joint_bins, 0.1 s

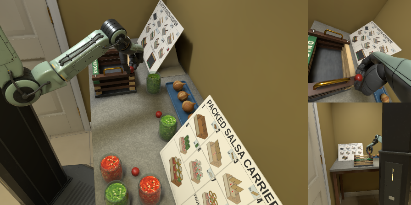R joints -59 -2 114 17 -79 -26, 246 430 137, 0 0 -100, 4 100 0, 19, tips 19 38 147, 30 76 148, 8 77 147, -13 48 76. Torso joints 828. Base. Camera 674 -303 711, -28 68 -68, 91 40 2

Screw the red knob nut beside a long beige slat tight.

127 127 129 125 131 134 9 128 129 128 128 127 128 127 127 128 128 128 127 128 128 128 128
